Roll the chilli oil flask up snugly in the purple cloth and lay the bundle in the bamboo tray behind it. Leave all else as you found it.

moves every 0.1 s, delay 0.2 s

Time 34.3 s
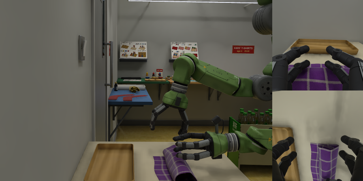C507 R530573511474597499597526503097t518444646i518557647m482556647r482444647e620533517 L534576467400509498498500600034t518525646i518475646m482475647r482525646e634546406

Rt500505500i500495500m500494500r500506500 L481504498
Rt500504500i500495500m500495500r500504500 L473503497
Rt500495500i500496500m500496500r500504500 L468503497
Rt500499500i500489499m500489499r500511499 L465503498
Rt500502500i500498500m500498500r500502500 L465502498m500499499r500501500
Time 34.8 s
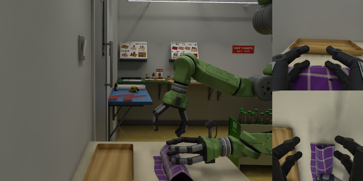C507 R530573511474597499597526503071t518457646i518544647m482544646r482457646e620533517 L527579466400508497497500600034t518525646i518475646m482475647r482525646e633547410

Rt500509500i500494500m500494500r500506500 L465502497500500499500r500501501
Rt500503501i500504501m500504501r500495501 L465502498
Rt500501500i500504500 L465502498
Rm500505500 L465502497
Rt500499500r500498500 L466502497
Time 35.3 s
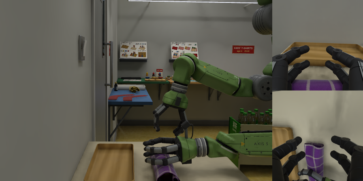C507 R530573511474597499597526503061t518460647i518537647m482537646r482463646e620533517 L508579466400509497497500600034t518525646i518475646m482475646r482526647e625548420

L467502498m500500501
L470502498
L476500498
L487494498r500499499
L497487499m500501500
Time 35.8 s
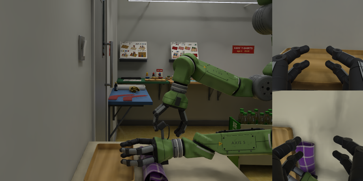C507 R530573511474597499597526503067t518458647i518541646m482541647r482459647e620533517 L490580465400509497497500600034t518525646i518475646m482474647r482526647e613548428

L508482499
R501499498 L517482498
R498500489 L527487492
R495502478 L533490487
R491503468 L539493482
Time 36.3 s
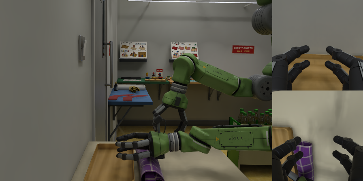C507 R530573511474597499597526503067t518458647i518541646m482542647r482459647e620533517 L490575464400509497497500600034t518525646i518475646m482475647r482525646e615547427

R489503462 L543493479
R487503459500500500500 L545494478
R488503458 L545494478
R488503459 L545494478
R488503460 L545494478
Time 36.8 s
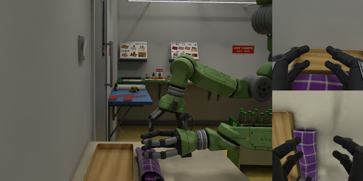C507 R524575495475597499597525503067t518458647i518541646m482542647r482459647e612533514 L510571455400509497497500600034t518525646i518475646m482475647r482525646e634545414

R488503460 L544494479
R489503461 L541495481
R491503468 L532495485
R493502476 L523497489
R497501488 L512498494
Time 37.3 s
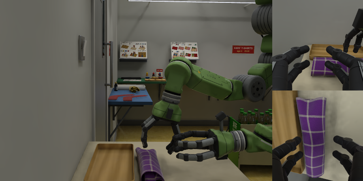C507 R517577473475597500597525503067t518458647i518541646m482542647r482459647e601532506 L533568444400509497497500600034t518525646i518475646m482475647r482525646e651539398

R499499497
hold
hold
hold
hold
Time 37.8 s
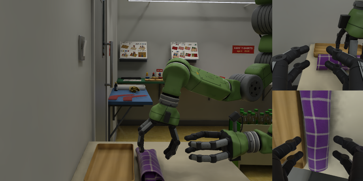C507 R515578466475597499597525503067t518458647i518541646m482542647r482459647e598531503 L539567440400509497497500600034t518525646i518475646m482475647r482525646e654536393

R501499501
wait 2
R501500501
hold
R501501501t500503500i500497500m500497500r500503500
R498507501t500505500i500495500m500495500r500505500
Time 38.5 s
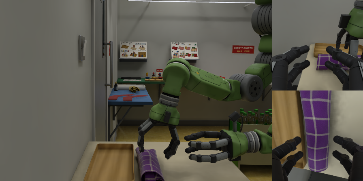C507 R515578467475597499597526503067t518458647i518541646m482542647r482459647e598531503 L539567440400509497497500600034t518525646i518475646m482475647r482525646e654536393

R494514501t500505500m500495500
R493518501t500504499i500494499m500494499r500506499
R494519501t500501500i500499500m500498500r500502500
R495519500
R497517500r500499500
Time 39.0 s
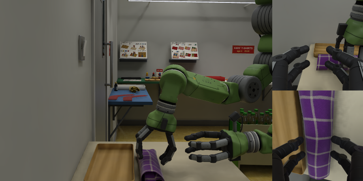C507 R513584467475597499597525503055t518464646i518535646m482535646r482465646e597532502 L539567440400509497497500600034t518525646i518475646m482475647r482525646e654536393

R499510501
R500503501
hold
hold
hold
hold
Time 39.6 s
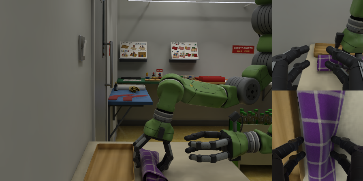C507 R511590467475597499597525503057t518464647i518536646m482536646r482464646e595534502 L539567440400509497497500600034t518525646i518475646m482475647r482525646e654536393

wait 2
Rt500503500i500497500m500497500r500503500
Rt500505500i500495500m500495500r500505500
Rt500505500m500495500
Rt500506500i500495500m500495500r500505500
Rt500506500i500495500m500495500r500505500
Rt500506500i500495500m500495500r500505500
Rt500506500i500495500m500495500r500505500
Rt500502499m500494500r500505500
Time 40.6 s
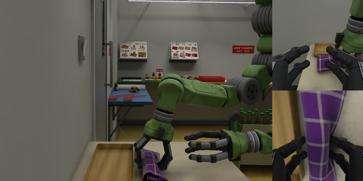C507 R511590467475597499597525503044t518470647i518531647m482531647r482470647e596534502 L539567440400509497497500600034t518525646i518475646m482475647r482525646e654536393

Ri500494500m500498500r500506500
hold
Ri500493499r500502499
Rt500505499i500493498m500493498r500507498
Rt500509498i500487496m500486496r500513496
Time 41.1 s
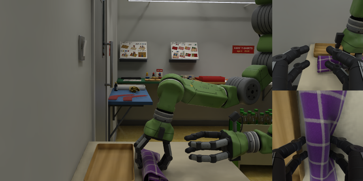C507 R511590467475597499597525503044t518470647i518530648m482531648r482471648e596534502 L539567440400509497497500600034t518525646i518475646m482475647r482525646e654536393

Rt500514496i500481494m500480494r500520494
Ri500480494
hold
L502499501
hold
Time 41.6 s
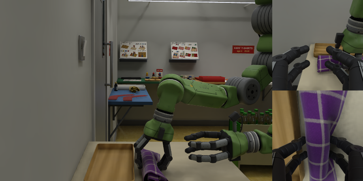C507 R511590467475597499597525503042t518471647i518529647m482530647r482471647e596534502 L539567440400509497497500600034t518525646i518475646m482475647r482525646e654536393

hold
hold
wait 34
R501488500
R501478500
R500470500
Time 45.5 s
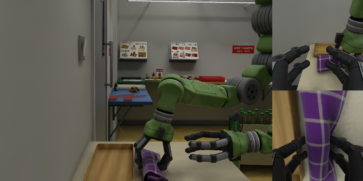C507 R511590467475597499597525503042t518471647i518529647m482530647r482471647e596534502 L539567440400509497497500600034t518525646i518475646m482475647r482525646e654536392

R499468501
R491472501
R483480502
R473489502
R467495502500501500500
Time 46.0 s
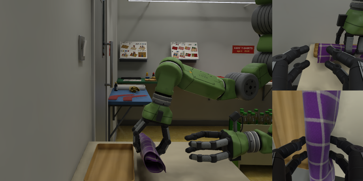C507 R508576467474597499597526503042t518471647i518529647m482530647r482471647e593530501 L539567440400509497497500600034t518525646i518475646m482475647r482525646e654536392

R463498503
R463498503500501501500
R463497503
R464498502
R467501502
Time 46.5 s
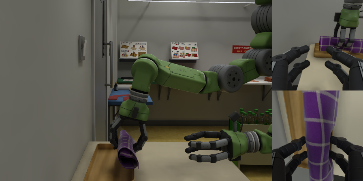C507 R490575468475597500597525502042t518471647i518529647m482530647r482471647e578523498 L539567440400509497497500600034t518525646i518475646m482475647r482525646e654536392

R472506502
R481511501
R490513501
R497509501
R500502501500501501500
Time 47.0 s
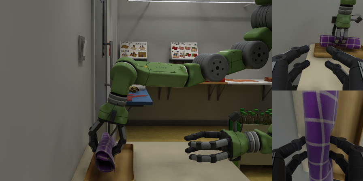C507 R475579469475597500597525502042t518471647i518529647m482530647r482471647e564513495 L539567440400509497497500600034t518525646i518475646m482475647r482525646e654536392

hold
hold
hold
hold
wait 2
R502505501
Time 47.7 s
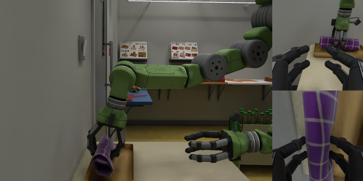C507 R474580469474597500597526501042t518471647i518529647m482530647r482471647e563513495 L539567440400509497497500600034t518525646i518475646m482475647r482525646e654536392

R503512500
R505514500
R507511500499499501500
R509508502
R511504502
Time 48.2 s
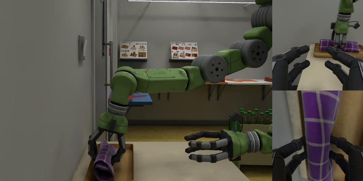C507 R475586469474597500597526501042t518471647i518529647m482530647r482471647e563514495 L539567440400509497497500600034t518525646i518475646m482475647r482525646e654536392

R511501501
R511503501
R509502501
R509503501
R506501501
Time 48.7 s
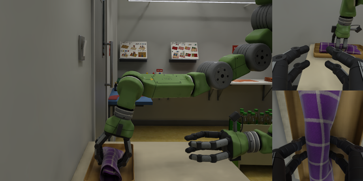C507 R480589469473596499596527502042t518471647i518529647m482530647r482471647e568520496 L539567440400509497497500600034t518525646i518475646m482475647r482525646e654536392

hold
Ri500481495
hold
hold
hold
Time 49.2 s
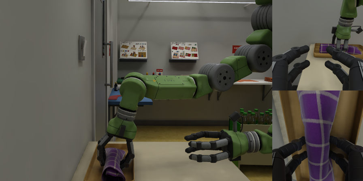C507 R481589469473596499596527502042t518471647i518529647m482530647r482471647e570522497 L539567440400509497497500600034t518525646i518475646m482475647r482525646e654536392

R502488500
R502476500
R504469500500500500500
R509471500e505493500 Le500501501
R520478499
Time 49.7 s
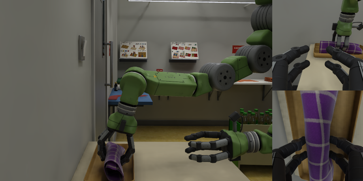C507 R482583469474596499596526502042t518471646i518529647m482530647r482472647e571521497 L539567440400509497497500600034t518525646i518475646m482475647r482525646e654536392

R530487497
R538495497
R540497497
R537502497501499499500
R530507498
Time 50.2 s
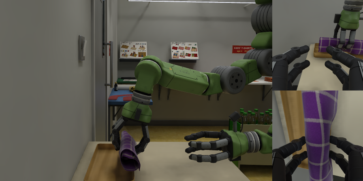C507 R495576467474596499596526502042t518471646i518529647m482530647r482472647e581524498 L539567440400509497497500600034t518525646i518475646m482475647r482525646e654536392

R520515499
R512522500
R508523500
R508520500
R509513501
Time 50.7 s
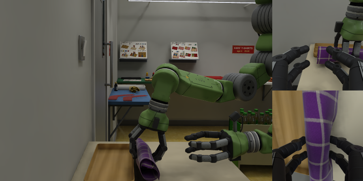C507 R507584466474597500597526503042t518471647i518529647m482530647r482472647e591530501 L539567440400509497497500600034t518525646i518475646m482475647r482525646e654536392

R510508501
R510504501
R509503501
R506501501
hold
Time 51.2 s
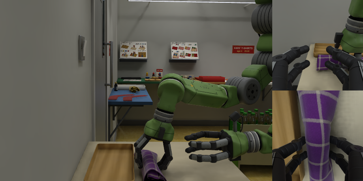C507 R511590466474597500597526503042t518471646i518529647m482530647r482472647e596534502 L539567440400509497497500600034t518525646i518475646m482475647r482525646e654536392

hold
hold
hold
hold
R501500501t500510498i500484496m500484496r500516496
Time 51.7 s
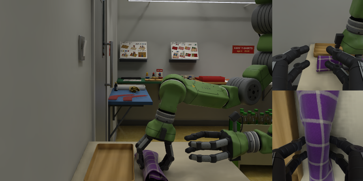C507 R512590466474597500597526503042t518471646i518529647m482530647r482472647e597534502 L539567440400509497497500600034t518525646i518475646m482475647r482525646e654536392

Rt500502499i500494498m500494498r500505498
Rt500493500i500505500m500505500r500494500
Rt500491500i500508500m500508500r500491500
Rt500491500i500510500m500509500r500490500
R501499500t500496500i500506500m500505500r500495500
Ri500502500
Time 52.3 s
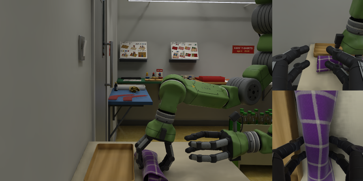C507 R512590467474597500597526503051t518465646i518533647m482533646r482467647e597534502 L539567440400509497497500600034t518525646i518475646m482475647r482525646e654536392

Rt500501500
R503493501
R505482501
R508473501
R509469502
